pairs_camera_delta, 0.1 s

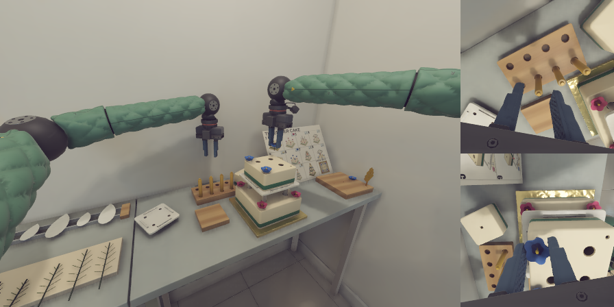R 180 -39 693, 0 94 35, 60 28 -75, 27. L -86 1 754, 0 94 35, 97 9 -24, 34. Base. Head 4 20. Camera 466, 0 -94 -35

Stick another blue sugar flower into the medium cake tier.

R: position x=-4 y=+9 z=+1 grip=-3 | L: position x=+0 y=+0 z=+0 | base forward=+0 left=+0 turn_left=+0.0
